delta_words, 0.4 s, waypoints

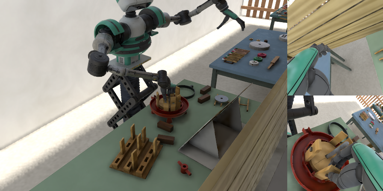R 106 777 1251, 3 100 3, 36 -4 93, 5, tips 15 36 124, 24 56 125, 6 57 125, -10 42 56, -22 42 51. L 558 502 1642, -1 100 0, -95 -1 31, 96, tips 15 32 111, 21 -125 111, 4 -125 113, -12 -126 108, -30 -122 88. Base. Camera 1695, -2 52 86, 100 3 0

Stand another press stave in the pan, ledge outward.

R right 4 down 8 away 3 tipaway 1 tipleft 2 close 5t503525490i497487495m499490495r500500500l500500500 L away 1 tipaway 0t500499500i500500500m500500499r500499500l500501500 B501500500
